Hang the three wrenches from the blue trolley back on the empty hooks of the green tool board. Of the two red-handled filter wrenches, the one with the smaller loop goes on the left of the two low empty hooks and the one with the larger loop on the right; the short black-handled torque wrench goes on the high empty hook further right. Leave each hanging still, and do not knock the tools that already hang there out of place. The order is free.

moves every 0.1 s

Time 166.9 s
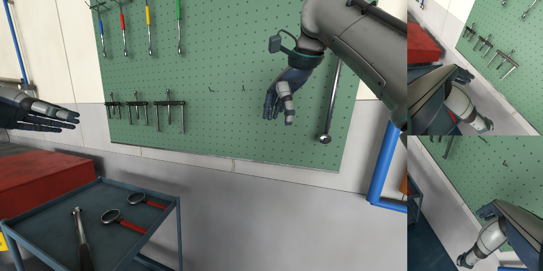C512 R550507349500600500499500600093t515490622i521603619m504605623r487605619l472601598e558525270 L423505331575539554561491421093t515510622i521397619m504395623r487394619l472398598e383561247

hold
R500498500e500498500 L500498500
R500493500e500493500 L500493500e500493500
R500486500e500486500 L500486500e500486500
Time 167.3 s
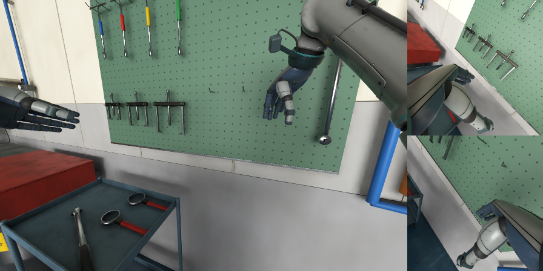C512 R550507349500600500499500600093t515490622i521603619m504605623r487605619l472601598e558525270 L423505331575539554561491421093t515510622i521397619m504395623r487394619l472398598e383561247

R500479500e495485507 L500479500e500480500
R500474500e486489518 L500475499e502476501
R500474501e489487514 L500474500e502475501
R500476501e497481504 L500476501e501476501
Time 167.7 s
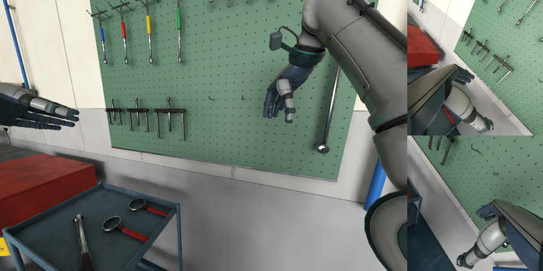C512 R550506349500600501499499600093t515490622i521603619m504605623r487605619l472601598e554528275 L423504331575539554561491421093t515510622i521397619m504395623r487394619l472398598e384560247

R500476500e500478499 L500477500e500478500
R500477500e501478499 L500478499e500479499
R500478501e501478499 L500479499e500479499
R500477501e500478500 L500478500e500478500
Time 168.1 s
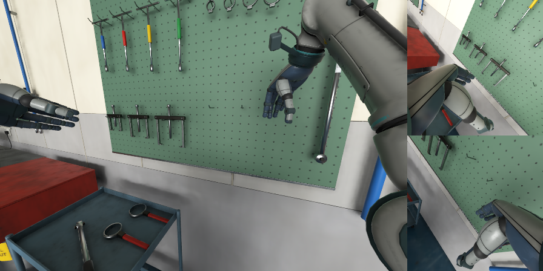C512 R550506349500600500499500600093t515490622i521603619m504605623r487605619l472601598e554529275 L423504331575539554561491421093t515510622i521397619m504395623r487394619l472398598e383561247

R500476501e500478500 L500478501e500477500
R500477501e500478500 L500477500e500477500
R500480500e504476495 L500480500e499480499
R500485500e515469481 L500486500e498485498
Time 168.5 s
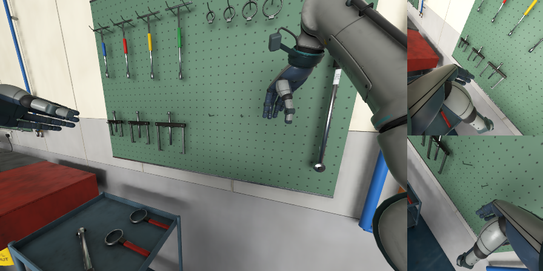C512 R550507349500600500499500600093t515490622i521603619m504605623r487605619l472601598e555528274 L423504331575539554561491421093t515510622i521397619m504395623r487394619l472398598e383561247

R501492500e512480484 L500493500
hold
hold
hold
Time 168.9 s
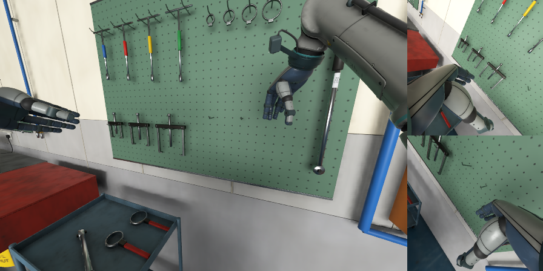C512 R550507349500600500499500600093t515490622i521603619m504605623r487605619l472602598e558525270 L423505331575539554561491421093t515510622i521397619m504395623r487394619l472398598e383561247

R499500501
hold
L501500500
L504502503500501501500
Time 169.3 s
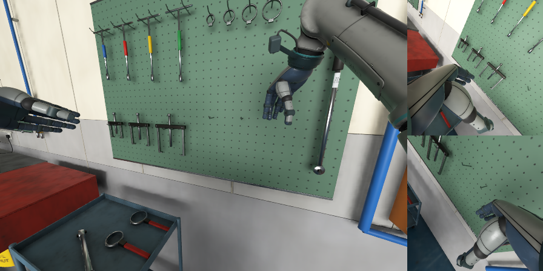C512 R550507349500600500499500600093t515490622i521603619m504605623r487605619l472602598e558525270 L424505331575539554561491421093t515510622i521397619m504395623r487394619l472398598e383561247

L508505508499502502500
L513509512498503503500
L519512516498503503500e503495503
L523516519498504504500e504492504
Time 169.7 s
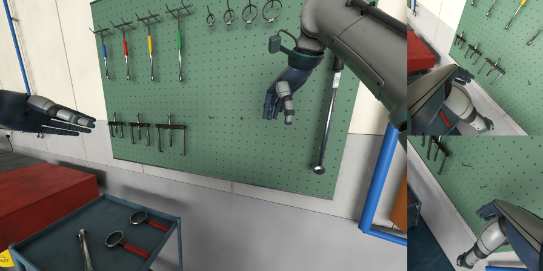C512 R550507349500600500499500600093t515490622i521603619m504605623r487605619l472602598e558525270 L430510337575544549558492419093t515510622i521397619m504395623r487394619l472398598e384559248

L527520522497505506500e506491506
L530526526496506507500e507490508
L532531528496507507500e508490509
L534537530496507507500e509489510
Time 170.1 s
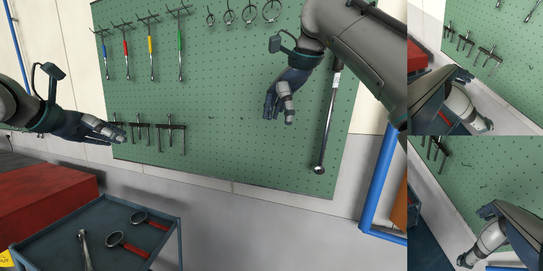C512 R550507349500600500499500600093t515490622i521603619m504605623r487605619l472602598e558525270 L444523348575554538550492414093t515510622i521397619m504395623r487394619l472398598e387555252

L535543530495507508500e510489511
L533549529495507509500e511488511
L531556529495508509500e512487510
L527561528496507509500e514486510
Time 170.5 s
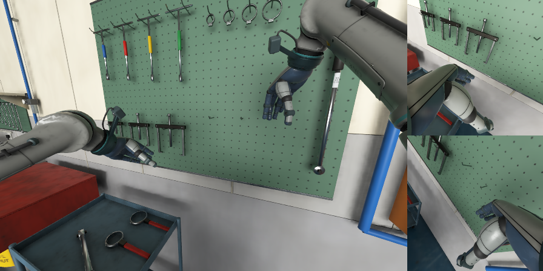C512 R550507349500600500499500600093t515490622i521603619m504605623r487605619l472602598e558525270 L458546361570567525541491409093t515510622i521397619m504395623r487394619l472398598e392550257

L521567526496506510500e515487511
L514571523495506511500e516487511
L506574521496505511500e517486511
L499575516497505511500e519486510
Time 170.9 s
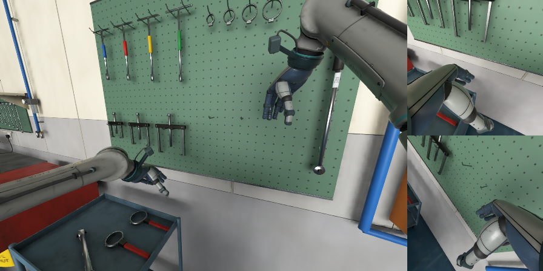C512 R550507349500600500499500600093t515490622i521603619m504605623r487605619l472602598e558525270 L463574369562577515534491406093t515510622i521397619m504395623r487394619l472398598e399544262

L498574511499509513500e523484511
L501563508502513513500e528483513
L502551507505514513500e530483513
L498543507507513514500e531485513
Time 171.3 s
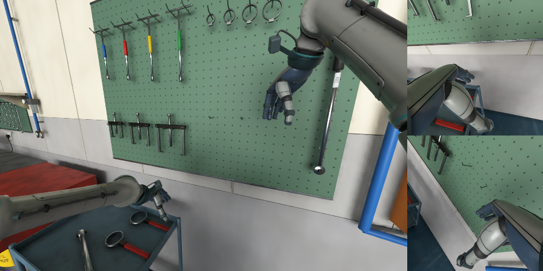C512 R550507349500600500499500600093t515490622i521603619m504605623r487605619l472602598e558525270 L462605373546589507516500401093t515510622i521397619m504395623r487394619l472398598e410537267

L493536508508511515500e529489512
L489532507508510515500e526493511
L486529507508510515500e522496511
L484526507508510515500e518499511
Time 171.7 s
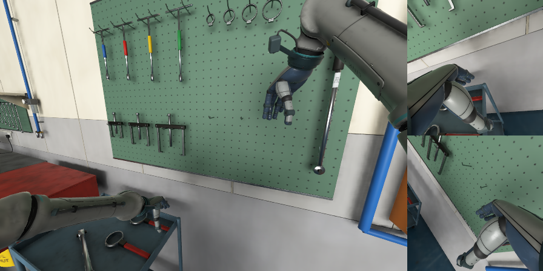C512 R550507349500600500499500600093t515490622i521603619m504605623r487605619l472602598e558525270 L456619376527596512498513401093t515510622i521397619m504395623r487394619l472398598e421534272

L483525506507509516500e516500511
L480523506507507517500e516501510
L477521506507506519500
L475519506507506520500
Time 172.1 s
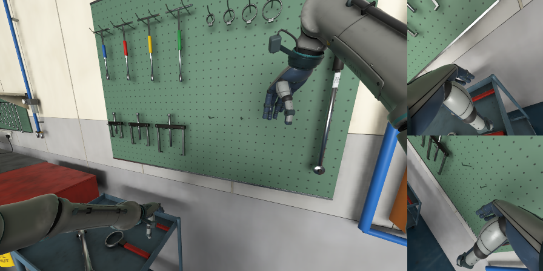C512 R550507349500600500499500600093t515490622i521603619m504605623r487605619l472602598e558525270 L446628379502598520483520404093t515510622i521397619m504395623r487394619l472398598e428535277

L474516506506505520500e514503509
L472514505505504520500e513503509
L470512504505503520500e514503508
L471509503504502520500e513503507
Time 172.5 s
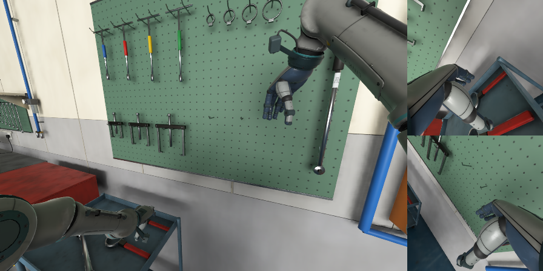C512 R550507349500600500499500600093t515490622i521603619m504605623r487605619l472602598e558525270 L433634381476593528471521407093t515510622i521397619m504395623r487394619l472398598e433536281

L473507502503501520500e513503507
L473505501502501519500e513503507
L474503500501501518500e511503506
L477502500501500517500e510503505
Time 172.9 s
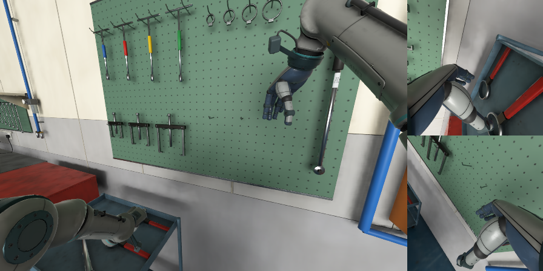C512 R550507349500600500499500600093t515490622i521603619m504605623r487605619l472602598e558525270 L420636382452582531465514408093t515510622i521397619m504395623r487394619l472398598e438537284

L480501499501500515500e510503504
L482500499500500513500e509502503
L484499499499500511500e507502503
L488499499500500509500e506502503
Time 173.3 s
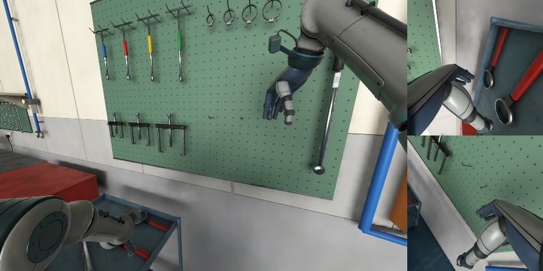C512 R550507349500600500499500600093t515490622i521603619m504605623r487605619l472602598e558525270 L413635381439573531462508408093t515510622i521397619m504395623r487394619l472398598e441538285

L491500499500499506500e504502502
L494500499500499504500
hold
hold
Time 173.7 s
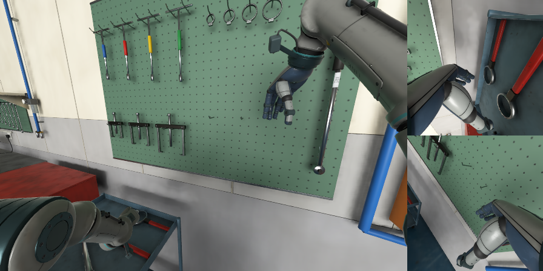C512 R550507349500600500499500600093t515490622i521603619m504605623r487605619l472602598e557525271 L410635381434568531463506407093t515510622i521397619m504395623r487394619l472398598e442539286

L500508499t500497500i500503501m500503500r500503500l500502501
L499515499499500501500t500488500i500511503m500512500r500512500l500508504
L499519500499499501500t500488500m500512500r500512500
L500519500t500489500i500509502m500512500r500511500l500506503
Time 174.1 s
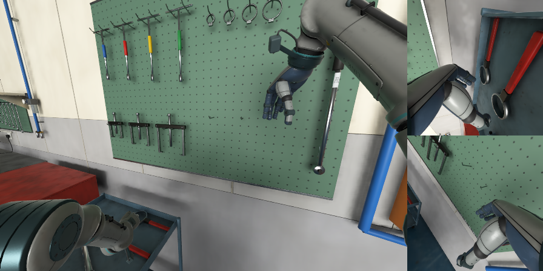C512 R550507349500600500499500600093t515490622i521603619m504605623r487605619l472602598e557525271 L409641381433568530463505407077t515499622i521407622m504406623r488406620l472406602e443542288

L500518499t500488500i500508501m500512500r500511500l500506502
R500500499 L500517499500499500500t500489500i500511501m500512500r500511500l501507503
L500516499t500492500m500505500r500509500l501507502
L500514500t500497500i500503500l500507502
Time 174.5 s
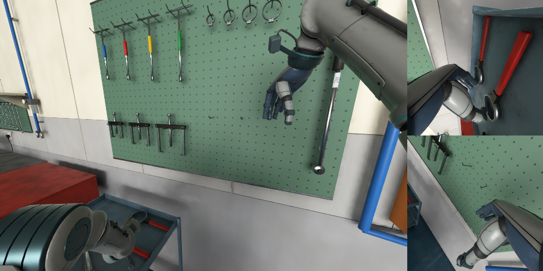C512 R550507349500600500499500600093t515490622i521603619m504605623r487605619l472602598e558525270 L409648380432568529464504407054t515487622i521418623m504418623r488419620l473414605e443546292

L500513500t500496499i500506500m500503499
L500513500t500502500i500502500m500502500l500499500
L500512500t500499500m500502500l500499500
L500511500t500490499i500506500m500504500l500502501e494507504
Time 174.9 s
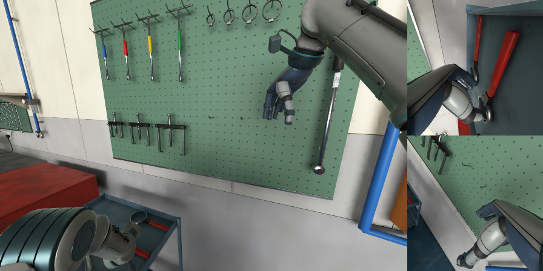C512 R550507349500600500499500600093t515490622i521603619m504605623r487605619l472602598e558525270 L409653380433568529464504407051t515487622i521420623m504420623r488420620l472415606e442550294

L500510500t500498500i500499500m500501500l500503501
L499509500i500498500m500499500
L500506500i500497500
hold
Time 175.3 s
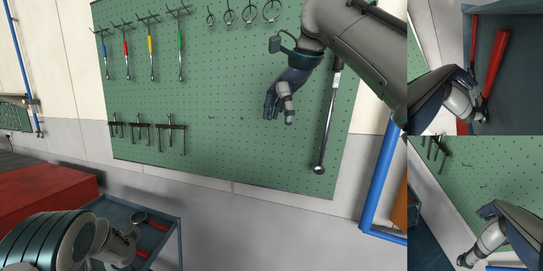C512 R550507349500600500499500600093t515490622i521603619m504605623r487605619l472602598e558525269 L409657380433568529464504407049t515484622i521420623m504420623r488420620l472418606e441553296

Lt500501500
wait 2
L500502500
L500504500
L500505500
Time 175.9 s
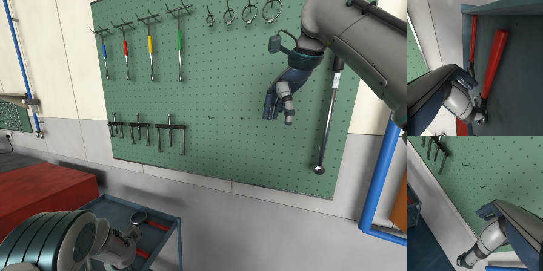C512 R550507349500600500499500600093t515490622i521603619m504605623r487605619l472602598e558525270 L409658380433568529464504407049t515485622i521420623m504420623r488420620l472418606e440553296

L500505500
L500505500
L500504500
L500504500
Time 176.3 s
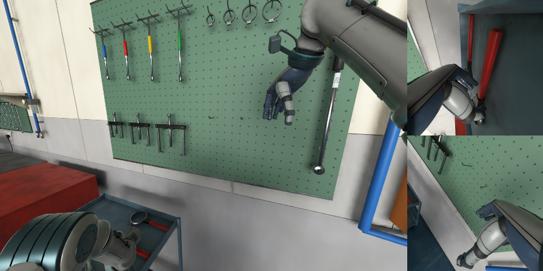C512 R550507349500600500499500600093t515490622i521603619m504605623r487605619l472602598e558525269 L409660380433568529464504407049t515485622i521420623m504420623r488420620l472418606e440555297

L500505500
L500505500
L500505500
L500505500
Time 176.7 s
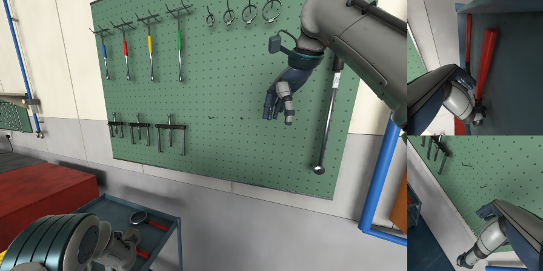C512 R550507349500600500499500600093t515490622i521603619m504605623r487605619l472602598e558525270 L409662380432568529464505407049t514485622i521420623m504420623r488420620l472418606e440556297

L500500500
hold
hold
hold
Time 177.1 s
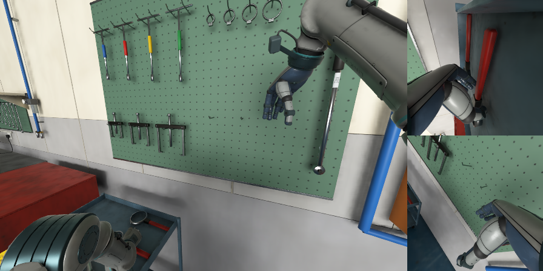C512 R550507349500600500499500600093t515490622i521603619m504605623r487605619l472602598e558525270 L409661380433568529464505407050t514485622i521420623m504420623r488420620l472418606e440556297

hold
Lt501500500
Lt501495500i500505500m500505500r500505500l500505501
hold
Lm500505500r500506500l500505501
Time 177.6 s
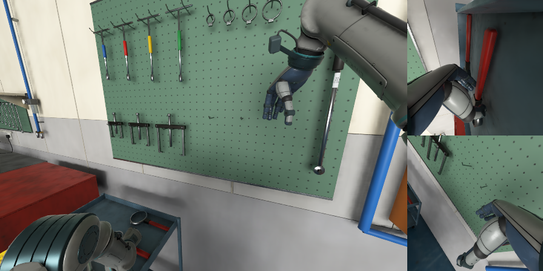C512 R550507349500600500499500600093t515490622i521603619m504605623r487605619l472602598e558525270 L409661380433568529464505407043t515482622i521423623m504424623r488423620l472422607e440556297

Li500506500m500505500r500506500l500505501
Lm500505500r500506500l500506500
Lt500497500i500506500m500505500r500506500l500505500
Lt500496500i500507500m500505500r500506500l500505500
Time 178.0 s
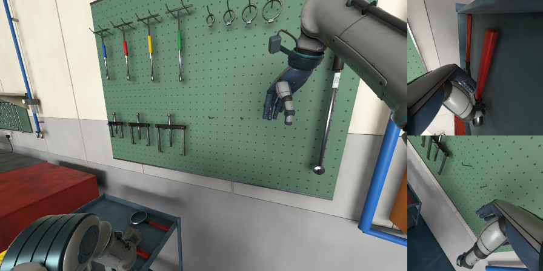C512 R550507349500600500499500600093t515490622i521603619m504605623r487605619l472602598e558525270 L409661380433568529464505407036t515480622i521428623m504430623r488431620l473429608e440556297

Lt500495500i500507500m500505500r500506500l500507500
Lt500495500i501508499m500505500r500506500
Lt500495500i501508499m500505500r500506500l500505500
Lt500495500i501507499m499500500r500506500l500504500
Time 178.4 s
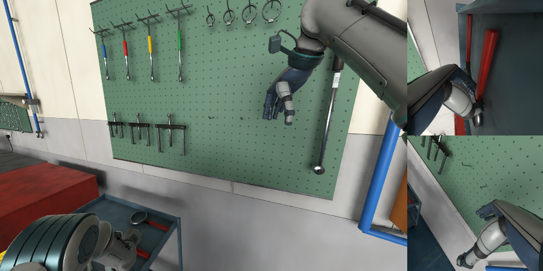C512 R550507349500600500499500600093t515490622i521603619m504605623r487605619l472602598e558525270 L409661380433568529464505407022t515473622i521437623m504436623r488440620l472436608e440556297

Lt500495500m500499500r500506500l500504500
Lt500495500i500504499r500506499l500504500
Lt500499500i500501500m500501500
Lt501484494i499510498m500505498r500498500l500501500
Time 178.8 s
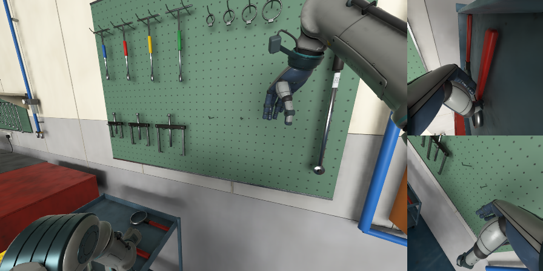C512 R550507349500600500499500600093t515490622i521603619m504605623r487605619l472602598e558525270 L409661380433568529464505407018t515470622i521438623m504435623r488446619l473441608e440556297

Lt504470486i499518495m500510497
Lt505462479i499524491m501512495
hold
Lt506463479i499525490m501513495r500502500l500502500
Li499526490
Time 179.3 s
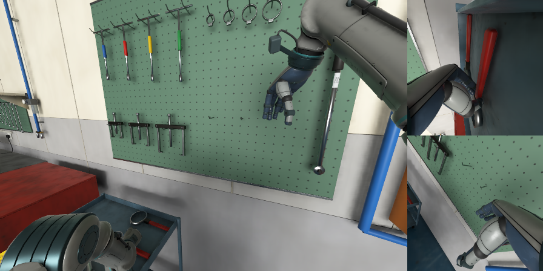C512 R550507349500600500499500600093t515490622i521603619m504605623r487605619l472602598e558525270 L409661380433568529464505407014t515467621i521438623m504437623r488443620l473441608e440556298

L500501500
L500499499
L501489499
L500476500500500500500
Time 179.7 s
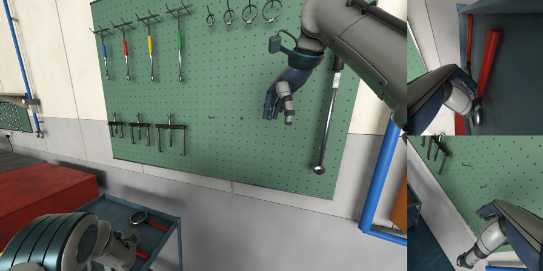C512 R550507349500600500499500600093t515490622i521603619m504605623r487605619l472602598e558525269 L409660380433568529464504407014t515467621i523439623m505436623r488445620l473442608e441554296

L500461500502501501500
L501451498504503503500
L501446498507505505500
L504446499509507506500e497471476
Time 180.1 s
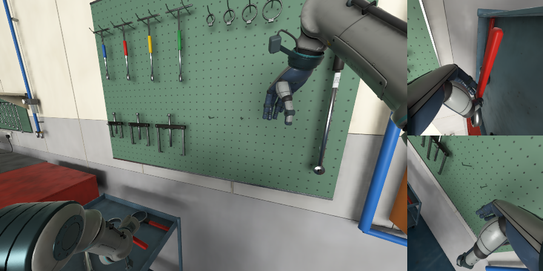C512 R550507349500600500499500600093t515490622i521603619m504605623r487605619l472602598e558525269 L409643380431564535461508408014t515467621i523439623m505436623r488445620l473442608e442542288

L512449500510508507500e501475477
L521452501512509509500e510480480
L529458502513509509500e517485485
L535463502513509509500e521489489
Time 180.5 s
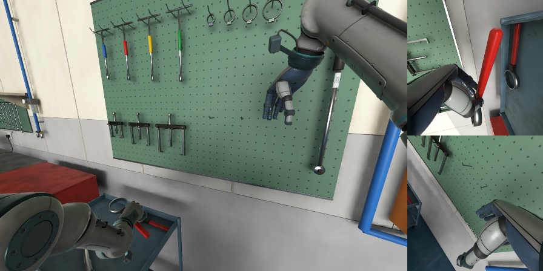C512 R550507349500600500499500600093t515490622i521603619m504605623r487605619l472602598e558525269 L416621381431548553448517416014t515467621i523439623m505436623r488445620l473442608e445533280

L538466503513510510500
L539469504513510510500
L539470504513510509500
L539471504513510509500
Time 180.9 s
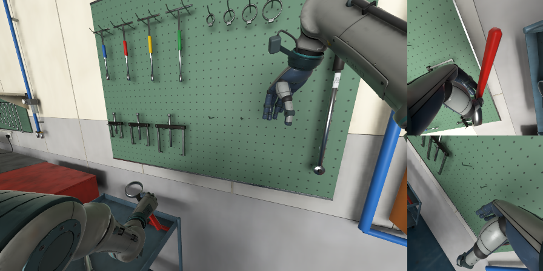C512 R550507349500600500499500600093t515490622i521603619m504605623r487605619l472602598e558525269 L435604383436523573431524431014t515467621i523439623m504437623r488445620l473442608e457531276

L539471504513509509500e513499495
L539470504513510509500e502498496
L538469504513510509500e496498498
L538470504513510510500t507465480i496527489e500499499
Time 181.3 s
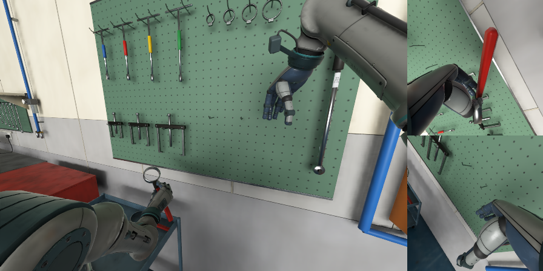C512 R550507349500600500499500600093t515490622i521603619m504605623r487605619l472602598e558525269 L453590386446500584419526448012t515466621i524439623m504439622r488445620l473442608e460530275

L538470505513510510500e499500501
L539470505513510509500e500501502
L538470505513510509500e497502503
L538470505513510510500e502503503
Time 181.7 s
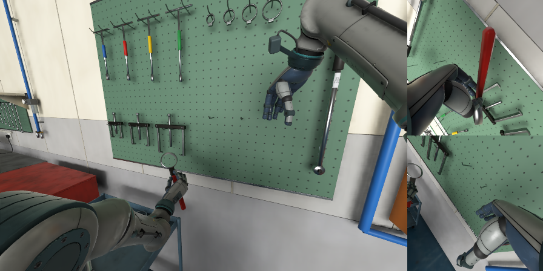C512 R550507349500600500499500600093t515490622i521603619m504605623r487605619l472602598e558525269 L470576388461475589409522465012t515466621i522438623m504439622r488445620l473442608e459530275

L538470505513510509500e500504505
L538470505513510509500e498504506
L537468506513510509500e503505506
L535467508513510509500e505506506
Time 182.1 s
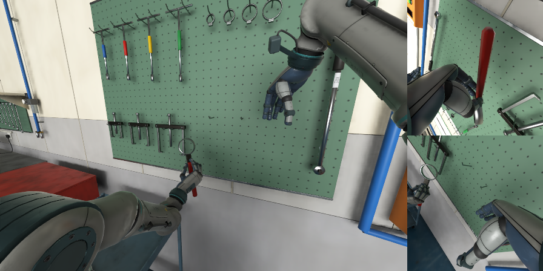C512 R550507349500600500499500600093t515490622i521603619m504605623r487605619l472602598e558525269 L487562391478454586402514483012t515466621i522438623m504439622r488445620l473442608e461532277

L532465510512509509500e495506508
L525462513510508508500e492506509
L515461516508507506500
L508463516506505505500
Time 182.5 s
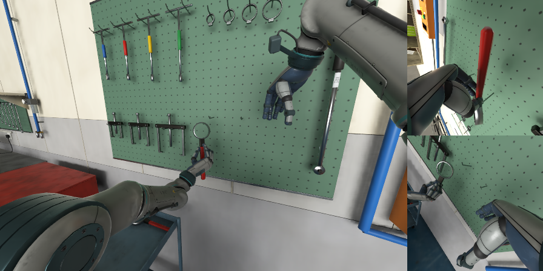C512 R550507349500600500499500600093t515490622i521603619m504605623r487605619l472602598e558525269 L499545396495439579400504497012t515466621i522438623m504439622r488445620l473442608e459535281

L504471512504503503500
L502480508502502502500
L501490504501502501500
hold
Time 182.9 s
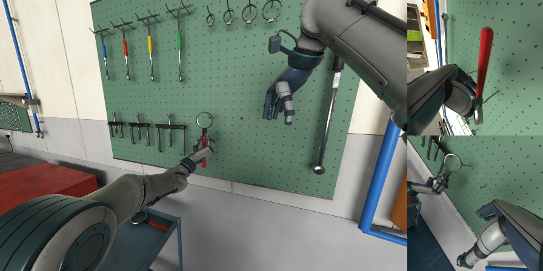C512 R550507349500600500499500600093t515490622i521603619m504605623r487605619l472602598e558525269 L501536400500436576400500501012t515466621i522438623m504439622r488445620l473442608e459536283

hold
Lt508465480i498528489m501509496
hold
hold
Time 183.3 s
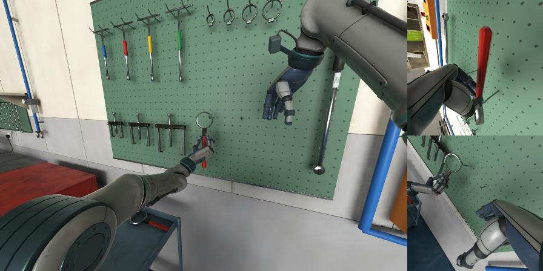C512 R550507349500600500499500600093t515490622i521603619m504605623r487605619l472602598e558525269 L501536400500435576400500501012t517466621i522438623m504440622r488445620l473442608e459537283

hold
L505499507502499500500
L510499516503499500500
L514501522503500500500t504465481
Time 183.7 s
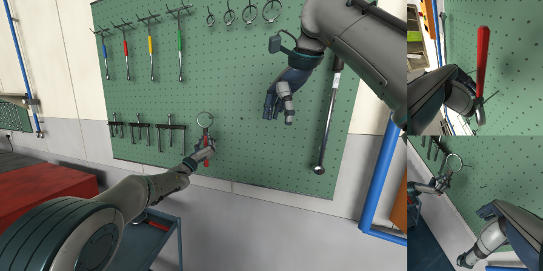C512 R550507349500600500499500600093t515490622i521603619m504605623r487605619l472602598e558525270 L503536404500434575400501500012t518466621i521438623m505440621r488445620l473442608e461540286

L514501524503500501500
L512502524
L510504521501500500500
L508508516
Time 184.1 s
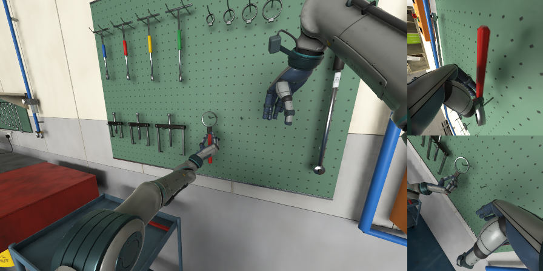C512 R550507349500600500499500600093t515490622i521603619m504605623r487605619l472602598e558525269 L508537414500431573400500500012t518466621i521438623m505440622r488445620l473442608e463554295

L506511512
L503512507m500507497
L501511502
L500506499
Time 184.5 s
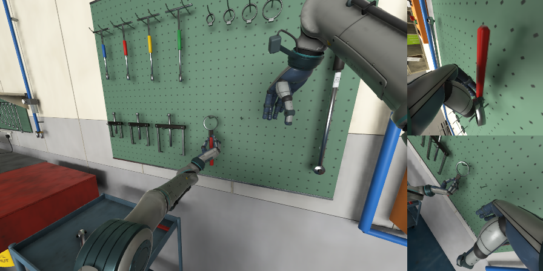C512 R550507349500600500499500600093t515490622i521603619m504605623r487605619l472602598e558525269 L509542418500431573400500500012t518466621i521438623m504440622r488445620l473442608e464561298

L500501499
Lt503465481i499529488
hold
hold
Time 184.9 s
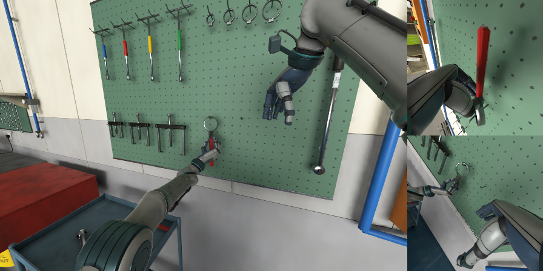C512 R550507349500600500499500600093t515490622i521603619m504605623r487605619l472602598e558525269 L510543418500431573400500500012t517466621i521438623m504440622r488445620l473442608e464561298

hold
L500500499
L500502499
L500503500
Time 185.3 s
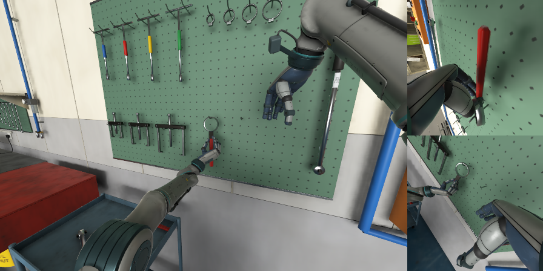C512 R550507349500600500499500600093t515490622i521603619m504605623r487605619l472602598e558525269 L510543417500431573400500500012t516466621i520438623m504440622r488445620l473442608e464561298

L500504500t503466481
L500505500
L500499500
hold
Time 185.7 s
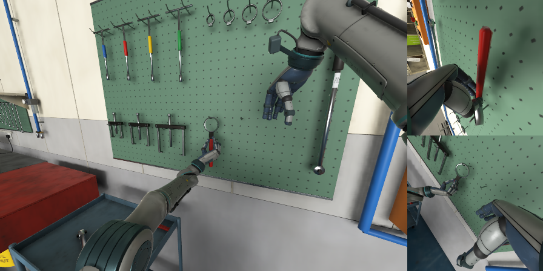C512 R550507349500600500499500600093t515490622i521603619m504605623r487605619l472602598e558525270 L510544417500431573400500500012t515466621i520438623m504439622r488445620l473442608e464561299

hold
hold
hold
hold
Lt504467483i499526490
